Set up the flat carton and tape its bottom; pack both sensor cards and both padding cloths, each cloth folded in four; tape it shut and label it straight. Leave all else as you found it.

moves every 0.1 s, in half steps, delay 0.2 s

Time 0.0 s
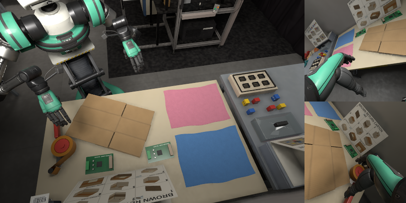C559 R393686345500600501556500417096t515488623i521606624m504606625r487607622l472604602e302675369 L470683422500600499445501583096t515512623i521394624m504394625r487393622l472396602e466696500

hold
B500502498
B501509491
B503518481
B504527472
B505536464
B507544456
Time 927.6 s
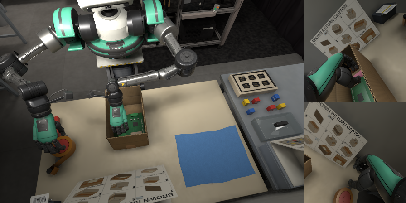C559 R413663303500600500518500402039t515520624i521574626m504574625r488574622l472576609e345642378 L458693330500600499488501599023t515472624i521434626m504434625r487434621l473432609e536639382

R513498503 L521412500e518462510
R519498506 L526424501e521466513
R522500506 L531440501t500501501i500499500m500499500r500499500l500499500
R524498503 L534464498
R524500503 L539484494502498501500t500502500i500497500m500498500r500497500l500497500
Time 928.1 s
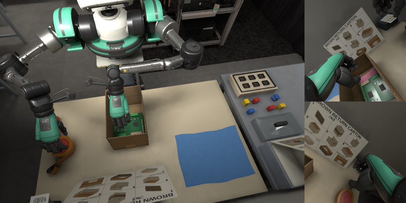C559 R415663303500600500517500402039t515520624i521574626m504574625r488574622l472576609e346642376 L463672331501600499488501599023t515472624i521434626m504434626r487434621l473432609e541630384

R526500504 L545498494
R529502504 L550500491503498500500i500499500
R531502503 L557500486501498498500t501502500i500498500m500498500r500498500l500498500
R534504503500502500500 L564500481500496500500t501502500
R534504503 L569502478t500503500i500497500m500497500r500498500l500498500
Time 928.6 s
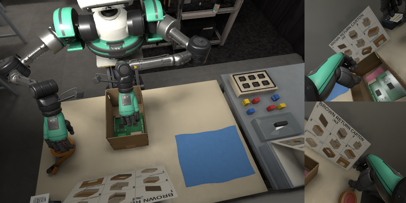C559 R422663304500600500517500402039t515520624i521574626m504574625r488574622l472576609e350643373 L473668330500600500487500599028t514474624i521432626m504432626r487431621l473429609e548629389

R537504503 L576502476500498500500t500502500e536500534
R541506501 L582502473500498500500t500503500i500498500m500497500r500497500l500497500
R543506503 L584500470i500498500
R540506503 L580502472500498500500t500503500i500498500m500498500r500497500
R536504502 L575502475i500498500l500498500
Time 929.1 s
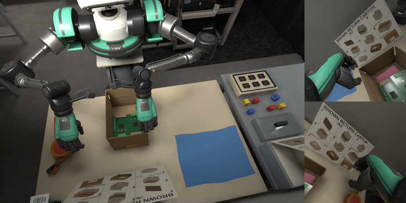C559 R431664305500600500517500401039t515520624i521574626m504574625r488574622l472576609e356643369 L492668323500600500485500599034t515477624i521429626m504428626r487428622l473426609e558630397

R528504501e520494489 L557500480500498500500m500499500
R520502501 L542500486
R511500502500500500500 L522500493
L507500498
hold
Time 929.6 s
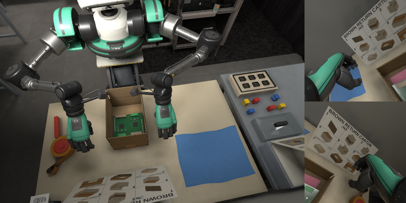C559 R440666305500600500517500401039t515520624i521574626m504574625r488574622l472576609e362643365 L508668317500600500484500599039t515480624i521426626m504426626r487425622l473423609e563632403

hold
hold
hold
B499504500
B498510500
B497518500
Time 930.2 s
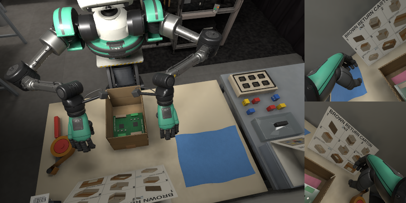C559 R440666305500600500517500401039t515520624i521574626m504574625r488574622l472576609e362643365 L509668317500600500484500599039t515480624i521426626m504426626r487425622l473423609e563632404

B496525500
R506498502 B494532500
B493538500
B492544500
B491548500
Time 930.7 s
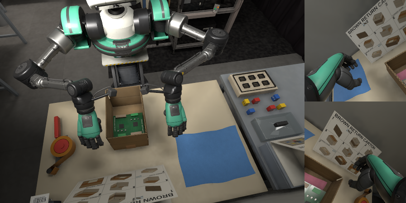C559 R450666308500600500517500401039t515520624i521574626m504574625r488574622l472576609e372643369 L519668320500600500484500599039t515480624i521426626m504426626r487425622l473423609e573632407

B490552500
B490556500
B490558500
B489559501
B489559501
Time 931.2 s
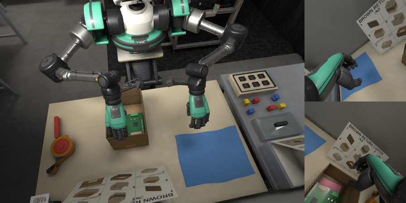C559 R474666317500600500517500401039t515520624i521574626m504574625r488574622l472576609e396643377 L543668329500600500484500599039t515480624i521426626m504426626r487425622l473423609e597632416

B489558500
B490555500
B490553500
B491549500
B492544500
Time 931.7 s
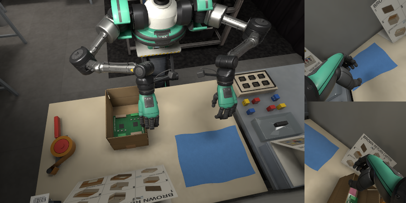C559 R504666328500600500517500401039t515520624i521574626m504574625r488574622l472576609e425643388 L573668340500600500484500599039t515480624i521426626m504426626r487425622l473423609e626632427

B493538501
B494533500
B495526500
B497518500
B498510500
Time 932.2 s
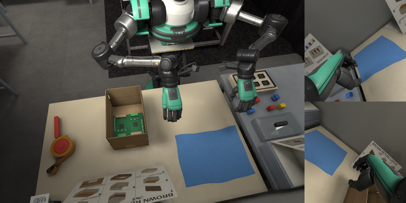C559 R525666336499600500517500401039t515520624i521574626m504574625r488574622l472576609e446643395 L594668348500600500484500599039t515480624i521426626m504426626r487425622l473423609e647632434

hold
hold
hold
hold
hold
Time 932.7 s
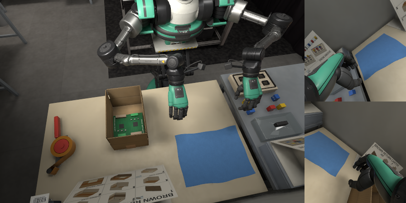C559 R529666337500600500517500401039t515520624i521574626m504574625r488574622l472576609e451643397 L598668349500600500484500599039t515480624i521426626m504426626r487425622l473423609e652632436

hold
hold
hold
R505506485 L505506485
R513512469 L513514469
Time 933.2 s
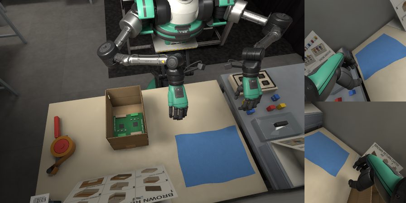C559 R529666337500600500517500401039t515520624i521574626m504574625r488574622l472576609e451643397 L598668349500600500484500599039t515480624i521426626m504426626r487425622l473423609e652632436

R521522452 L521524452
R524528442 L526530443
R524532439 L526534440
R523534440 L523536443
R520538446 L522538447
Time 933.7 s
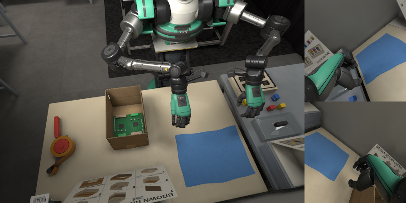C559 R533670328500600500517500401040t515520624i521574626m504574625r488574622l472576609e457644395 L602672340500600501484499599039t515480624i521426626m504426626r487425622l473423609e649634433

R521540452 L519540453498498499500
R517542456 L517542456e476510476
R516544461498500499500 L514542459
R513548466 L512544465
R513550469 L511546469
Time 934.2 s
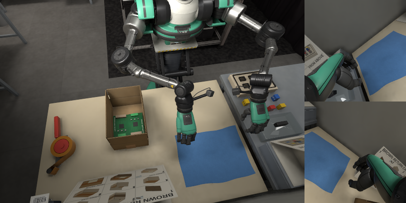C559 R538680315500600500517501401040t515520624i521574626m504574625r488574622l472576609e468647392 L607683327500600501483499599039t515480624i521426626m504426626r487425622l473423609e642638426

R512554471e528510498 L509548471
R511556472 L509552471
R510560474 L508554473
R510564477 L507556474
R508568478 L506558478
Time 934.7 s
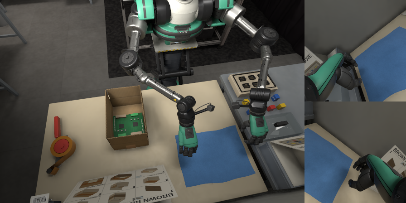C559 R541693306500600500517500401040t515520624i521574626m504574625r488574622l472576609e476650391 L609695318500600501483499599039t515480624i521426626m504426626r487425622l473423609e636643421

R507568482 L506560481
R506564487 L505556485
R504556490 L504550490
R502544494 L501538496
R500532497 L500526497
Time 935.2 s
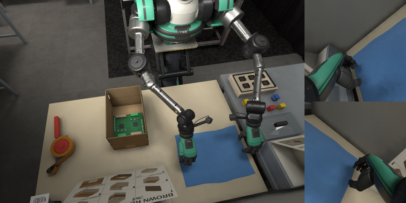C559 R543711301500600500517500401040t515520624i521574626m504574625r488574622l472576609e486655392 L611710312500600501483499598039t515480624i521426626m504426626r487425622l473423609e628650418

R500516500 L501514498
L500504500
hold
R500498500
hold
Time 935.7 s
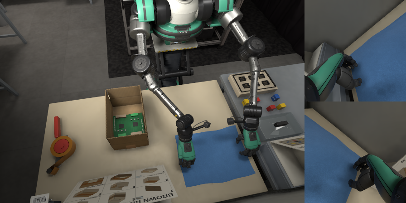C559 R544718300500600500517500401040t515520624i521574626m504574625r488574622l472576609e489658393 L611717311500600500483500598039t515480624i521426626m504426626r487425622l473423609e625653417

hold
hold
R503498500
hold
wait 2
R502508501 L500508500
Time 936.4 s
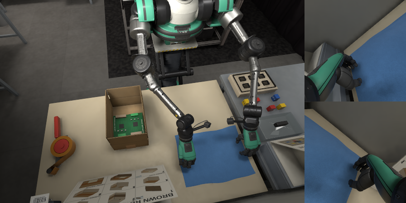C559 R544718300500600500517500401040t515520624i521574626m504574625r488574622l472576609e490658393 L611717311500600500483500598039t515480624i521426626m504426626r487425622l473423609e625653417

R504516501 L500516500
R506520500502500501500 L498520499500502500500
R506518500 L500518497
R507518501 L501518498
R504518501 L500518500
L498510499
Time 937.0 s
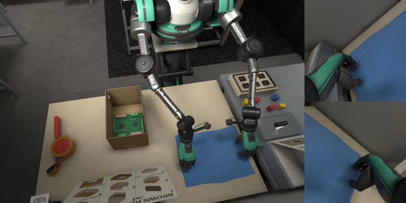C559 R545721300500600501517501401040t515520624i521574626m504574625r488574622l472576609e493658393 L611720311500600500483500599039t515480624i521426626m504426626r487425622l473423609e623654416

R500502500
hold
hold
hold
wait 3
L502500501
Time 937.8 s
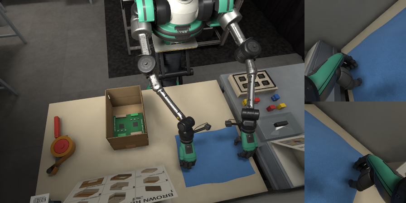C559 R546724300500600500517501401040t515520624i521574626m504574625r488574622l472576609e495659394 L611723310500600500483500599039t515480624i521426626m504426626r487425622l473423609e621655416

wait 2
L500498500
R500502500 L500502500
R500508500 L500506500
R502512501 L500512500
R502512501 L499514502
R499512502 L499512502
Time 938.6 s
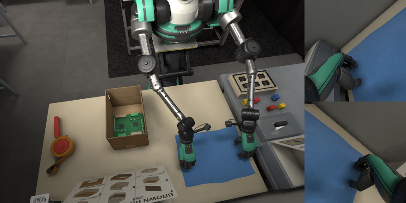C559 R546725300500600500517501401040t515520624i521574626m504574625r488574622l472576609e496659394 L611723310500600500483500599039t515480624i521426626m504426626r487425622l473423609e621656416

R499512502 L499512502
hold
R500510500i500499499
hold
Rt500499500m501500500 Li500499500
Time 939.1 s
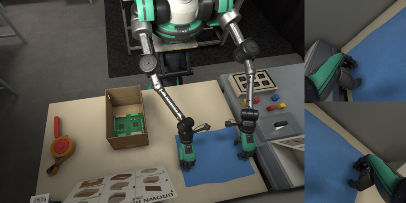C559 R546726300500600500517500401039t515520624i521574626m504574625r488574622l472576609e497659394 L611724310500600499483501599039t515480624i521426625m504426625r487425622l473423609e620656416

hold
L499510502m499499500
Rt500502500r500497500l500497500 Lt501497500i500502500m500501500r500505500l500505500
Rt501511499i500495500m500497500r500496500l500496500 Lt501491499i500505500m500503500r500506500l500506500
Rt502520496i500491499m500495499 Lt501486497i500508499m500504499
Rt502522494i500489498m500494499r500497500l500497500 Lt501486497i500508499m500504499r500504500l500504500
Rt501515496i500491498m500494499r500496500l500496500 Lt501492498m500504499r500504500l499504500
Rt500503500i500496500r500495500l500495500 Lt500500501i500502500m500502500
